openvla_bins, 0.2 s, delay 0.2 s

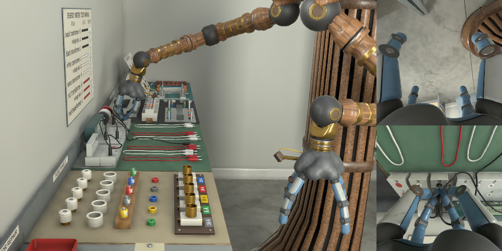R -309 -45 2092, -33 91 24, -64 -4 -77, 9, tips 0 -13 177, 14 0 177, 1 15 177, -14 -1 177. L 349 235 1212, -3 97 25, -47 -24 85, 195, tips 0 110 179, 110 0 179, 0 -110 179, -110 0 179. Base. Camera 576, 3 -97 -25

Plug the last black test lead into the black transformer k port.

126 129 126 128 128 128 0 128 128 128 128 128 128 128 128 128 128 128 128 128 128 128 128 128 128 255 128 128 128 128 128 128 128 128 128 128 128 128 128 128 128
